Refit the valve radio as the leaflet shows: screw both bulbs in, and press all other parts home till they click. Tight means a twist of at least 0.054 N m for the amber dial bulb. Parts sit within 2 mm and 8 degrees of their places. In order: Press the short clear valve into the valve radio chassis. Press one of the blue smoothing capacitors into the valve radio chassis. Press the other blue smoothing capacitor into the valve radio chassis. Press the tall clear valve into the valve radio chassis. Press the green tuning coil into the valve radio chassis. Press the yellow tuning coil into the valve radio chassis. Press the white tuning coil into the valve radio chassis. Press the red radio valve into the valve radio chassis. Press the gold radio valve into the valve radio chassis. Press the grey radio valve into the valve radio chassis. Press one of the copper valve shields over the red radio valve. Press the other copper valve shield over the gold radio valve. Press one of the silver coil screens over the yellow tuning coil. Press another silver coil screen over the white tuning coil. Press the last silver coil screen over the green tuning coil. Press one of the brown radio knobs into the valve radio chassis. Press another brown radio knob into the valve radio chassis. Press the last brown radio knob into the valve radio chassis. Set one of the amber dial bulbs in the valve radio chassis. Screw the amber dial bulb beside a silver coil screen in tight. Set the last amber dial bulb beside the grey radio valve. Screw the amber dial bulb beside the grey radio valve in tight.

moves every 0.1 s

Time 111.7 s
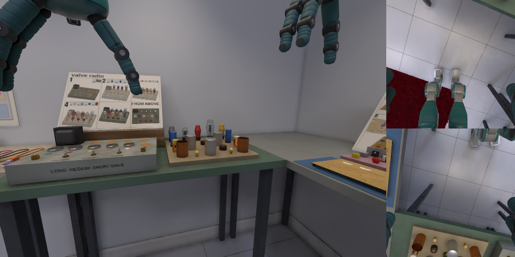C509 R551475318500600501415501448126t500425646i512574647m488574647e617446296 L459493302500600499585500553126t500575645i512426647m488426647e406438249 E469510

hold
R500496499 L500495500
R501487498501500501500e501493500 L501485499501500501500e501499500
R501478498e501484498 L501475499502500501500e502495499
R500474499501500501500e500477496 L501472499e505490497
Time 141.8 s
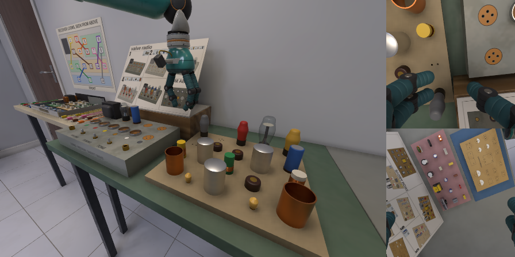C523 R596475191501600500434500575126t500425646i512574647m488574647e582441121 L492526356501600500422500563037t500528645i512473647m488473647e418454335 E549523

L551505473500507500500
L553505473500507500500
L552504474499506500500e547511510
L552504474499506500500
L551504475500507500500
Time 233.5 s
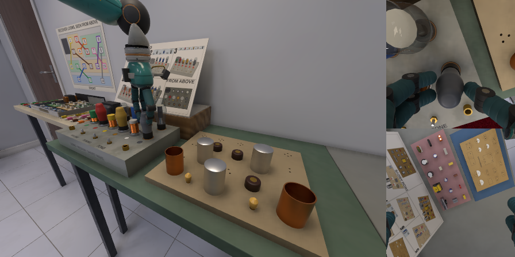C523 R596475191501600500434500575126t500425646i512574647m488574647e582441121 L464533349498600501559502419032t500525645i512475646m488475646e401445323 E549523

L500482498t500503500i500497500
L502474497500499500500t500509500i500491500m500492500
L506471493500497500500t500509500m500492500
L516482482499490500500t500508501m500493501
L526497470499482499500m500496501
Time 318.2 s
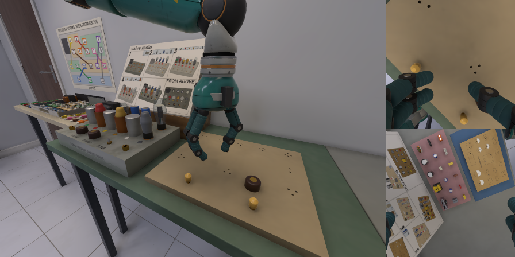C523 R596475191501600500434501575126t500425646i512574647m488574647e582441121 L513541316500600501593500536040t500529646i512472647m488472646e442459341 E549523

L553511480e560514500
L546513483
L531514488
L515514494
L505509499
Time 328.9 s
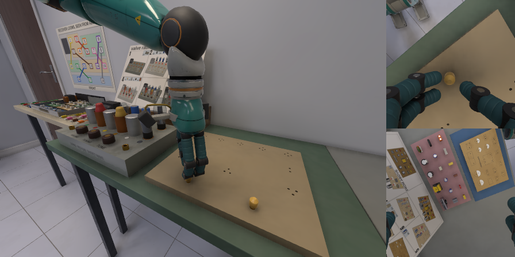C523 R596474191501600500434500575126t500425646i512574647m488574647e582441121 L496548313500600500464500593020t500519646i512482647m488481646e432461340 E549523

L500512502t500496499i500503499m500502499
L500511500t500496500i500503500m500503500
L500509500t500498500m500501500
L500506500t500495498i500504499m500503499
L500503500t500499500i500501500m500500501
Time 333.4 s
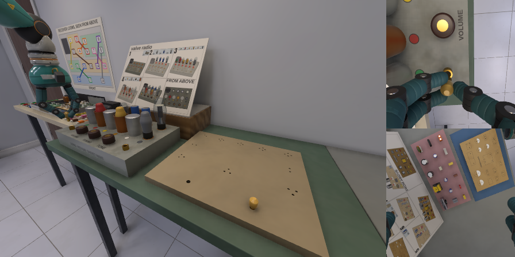C523 R596474191501600500434500575126t500425646i512574647m488574647e582441121 L392535363500600500443500418004t500510644i512489646m488489646e383439299 E549523

Lt500491496i500509496m500505498
L501503500501500500500t500490496i500510496m500506498
L501505500
L501507500502500500500
L501508500m500507498
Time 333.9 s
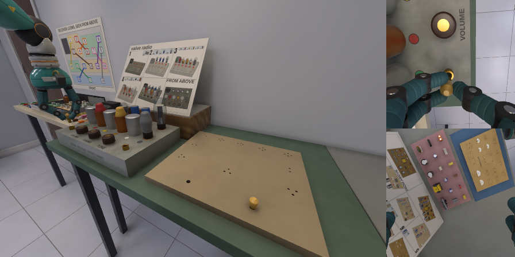C523 R596474191501600500434500575126t500425646i512574647m488574647e582441121 L392537363500600502442501418003t500510644i512489646m488489646e383439299 E549523

L500508500
L500508500
L500507500
L500505500500502500500
L500503501499513500500t500492497i500509497m500505498
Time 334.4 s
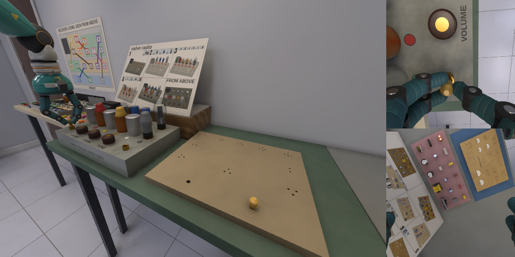C523 R596474191501600500434500575126t500425646i512574647m488574647e582441121 L392540363500600502442502418003t500510644i512489646m488489646e384439301 E549523

L500501501498527500500t500494497i500507497m500503498e498507502
L500500501498541501500t500492497m500505498
L500501502499551501500t500491496i500507497m500506497
L500500502500555500500t500489495i500508497m500507497e497507499
L500500502500556500500
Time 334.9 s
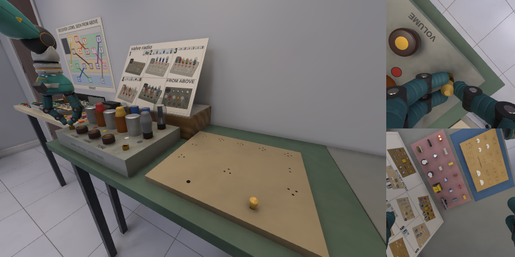C523 R596474191501600500434500575126t500425646i512574647m488574647e582441121 L391541364500600500401500484003t500510645i512490646m488490645e383442301 E549523

L501501502501556500500e496506498
L501500502501556500500
L502500501500557501500e497506499
L502501501500557501500
L502500501500557500500
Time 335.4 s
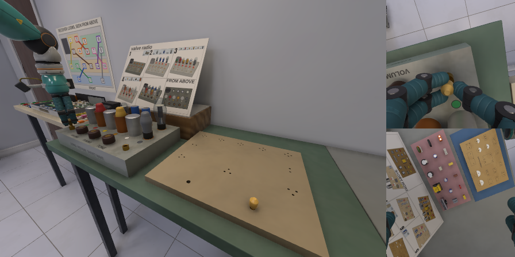C523 R596475191501600500434500575126t500425646i512574647m488574647e582441121 L392541365500600500439500579003t500510644i512490646m488490645e381445301 E549523

L502500501501557500500e497506498
L503501500501556500500
L503500500501556500500e497506498
L503500499500556501500
L502501499500556501500e497506497
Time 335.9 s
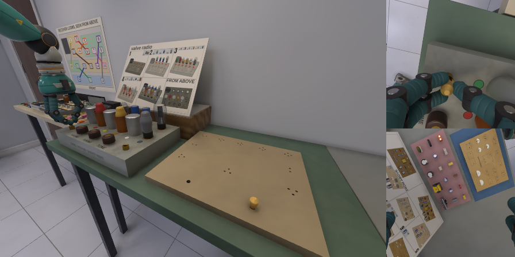C523 R596474191501600500434500575126t500425646i512574647m488574647e582441121 L393541365500600500530500595003t500510644i512490646m488490645e380448300 E549523

L502500499500557500500e499501499
L502500498500556500500
L502501498501557500500
L501500498501557500500
L500500498500557500500
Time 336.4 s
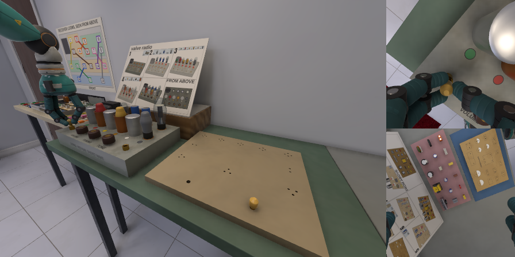C523 R596474191501600500434500575126t500425646i512574647m488574647e582441121 L394541364500600500600500508003t500509644i512489646m488490645e379448299 E549523

L500500498500556500500
L500500498500556500500
L499500498501557500500e501496500
L499500499501556500500
L499500499500554501500
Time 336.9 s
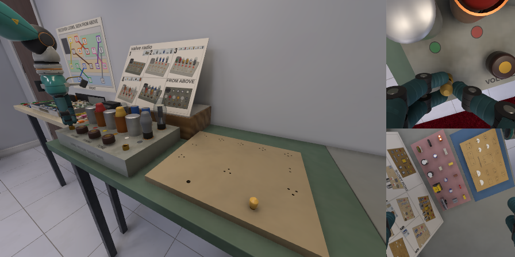C523 R596474191501600500434500575126t500425646i512574647m488574647e582441121 L393541363500600500563500422003t500509644i512489646m488490645e379447298 E549523

L499500500500545501500e498505498
L500500500500534500500
L500500500500519500500
hold
L501500500500501500500
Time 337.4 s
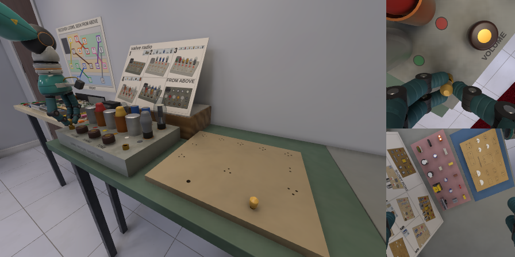C523 R596474191501600500434500575126t500425646i512574647m488574647e582441121 L392541363500600500505500400003t500509644i512489646m488490645e379449298 E549523

hold
hold
L501500500500499500500t500494497i500506497m500504498
L501500500500498500500t500502499i500499499m500498500
L501500500500498500500t500507501i500495500m500495501
L501500500500496500500t500508501i500494500m500494501
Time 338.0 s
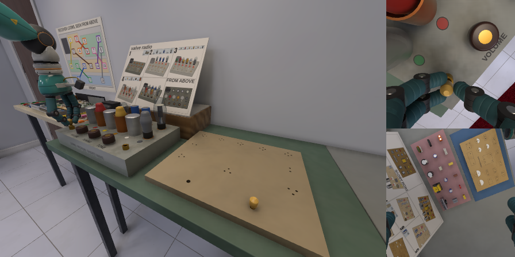C523 R596474191501600500434500575126t500425646i512574647m488574647e582441121 L393541363500600500508500400009t500513644i512487646m488487646e379449297 E549523

L501500500500486499500t500507501i500494501m500494501
L501500501499473499500t500503501m500495501e501499502
L501500501499459500500i500499501
L501500501500449500500m500500501e502496503
L501500501500445500500i500501500m500501500
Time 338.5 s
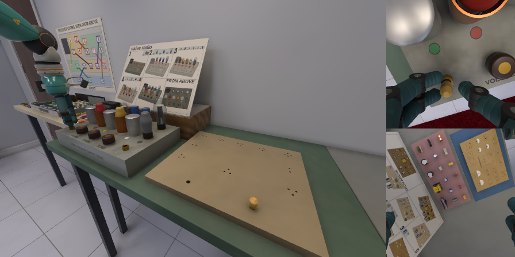C523 R596475191501600500434500575126t500425646i512574647m488574647e582441121 L393541364500600500570500429018t500518646i512483647m488482647e380448299 E549523

L501500501500445500500
L501500501500444500500e504496503
L501500502500444499500m500501500
L500500502499444499500e503497504
L499500502499444500500
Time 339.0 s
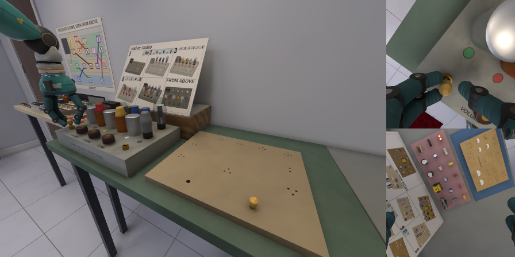C523 R596474191501600500434500575126t500425646i512574647m488574647e582441121 L394541364500600500597500526017t500518646i512483647m488483647e382445301 E549523

L499500502500444500500
L499500502500443500500e503496502
L499500501500443500500
L498500501500443500500
L498500500500444499500e503497502
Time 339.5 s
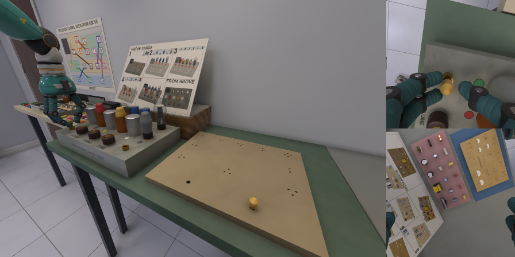C523 R596475191501600500434500575126t500425646i512574647m488574647e582441121 L393541365500600500523500597017t500518646i512483647m488483647e384442303 E549523

L498500500500445499500
L498500500499445500500
L498500500499444500500e503496502
L499500499500443500500
L498500498500443500500
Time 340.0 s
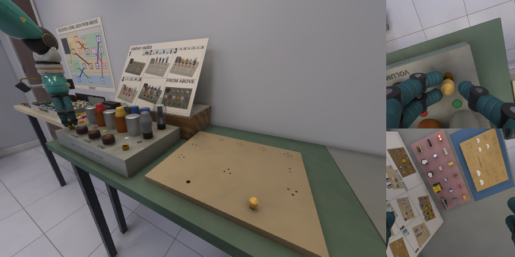C523 R596474191501600500434500575126t500425646i512574647m488574647e582441121 L392541365499600500426500567017t500518646i512483647m488483647e386440304 E549523

L499500498500444499500e503496501
L500500499500445499500
L500499499500444499500
L500500498499444500500e502496501
L500500498499444500500
